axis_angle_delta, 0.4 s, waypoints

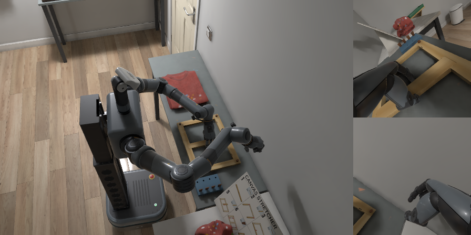R 671 -229 309, 1 -1 -100, 100 7 1, 12, tips 17 27 123, 25 67 125, 6 44 75, -13 40 66. L 523 28 18, 0 0 -100, -6 100 0, 29, tips 17 -24 123, 26 -70 124, 6 -70 124, -15 -70 121. Base. Camera 133 -909 1575, 12 60 -79, 98 -18 2

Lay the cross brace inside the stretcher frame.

right position: 0.0 0.1 0.0; rotation: 1.00 0.03 -0.01 0.6; gripper: 1.1; thumb: 0.0 0.1 0.0; index: 0.0 0.0 0.0; middle: 0.0 0.0 0.0; ring: 0.0 0.0 -0.1
left position: 0.0 0.0 -0.1; rotation: 0.01 0.99 -0.12 0.2; gripper: 3.2; thumb: 0.0 0.2 0.0; index: 0.0 -0.2 0.0; middle: 0.0 -0.2 0.0; ring: 0.0 -0.2 0.0
base: 0.0 0.0 0.0
